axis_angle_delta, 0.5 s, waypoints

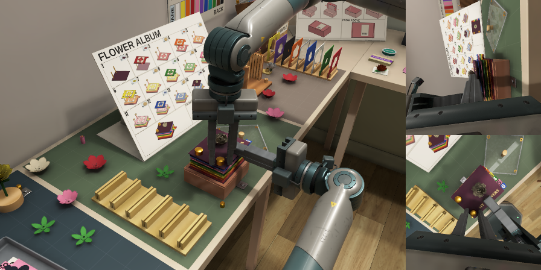R 561 -17 102, -1 0 -100, -81 -59 1, 29. L 557 -75 97, 99 -6 -8, -9 -1 -100, 0. Base. Camera 252 536 631, 44 -68 -59, -83 -56 2

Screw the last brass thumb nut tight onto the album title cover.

right position: 0.0 0.0 1.5; rotation: -0.59 0.36 -0.72 0.4
left position: 0.0 0.0 0.2; rotation: 0.25 0.97 0.01 2.6; gripper: 1.5
base: 0.0 0.0 0.0
